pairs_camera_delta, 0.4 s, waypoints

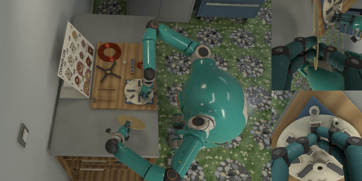R 69 30 1726, -3 52 85, -75 55 -36, 0, tips 0 -8 144, 12 8 146, -12 8 145. L -42 197 1482, 28 -27 92, 28 -89 -35, 0, tips 0 7 145, 12 -7 146, -12 -6 146. Base. Camera 1552, 4 -51 -86

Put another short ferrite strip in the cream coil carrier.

R: position x=-1 y=+1 z=+2 rotation rx=-0.1 ry=-0.3 rz=-0.6 thumb thumb_x=+0 thumb_y=+5 thumb_z=-2 index index_x=+0 index_y=-4 index_z=-2 middle middle_x=+0 middle_y=-2 middle_z=-1 | L: position x=+0 y=+0 z=+0 rotation rx=+0.0 ry=+0.0 rz=-0.1 thumb thumb_x=+0 thumb_y=-14 thumb_z=-8 index index_x=+0 index_y=+7 index_z=-2 middle middle_x=+0 middle_y=+7 middle_z=-3 | base forward=+0 left=+0 turn_left=+0.0
